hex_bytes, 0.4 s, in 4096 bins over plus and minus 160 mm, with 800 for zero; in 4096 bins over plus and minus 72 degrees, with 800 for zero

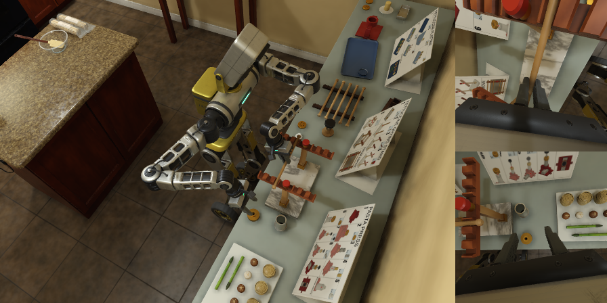R -27 1309 551, 43 89 -15, -33 0 -94, 55. L 136 1343 777, 37 91 -19, -81 41 42, 10. Base. Camera 1572, -8 84 53, 100 10 0

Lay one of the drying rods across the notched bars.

8008008008008008008107FF800804800800800C9B800800800
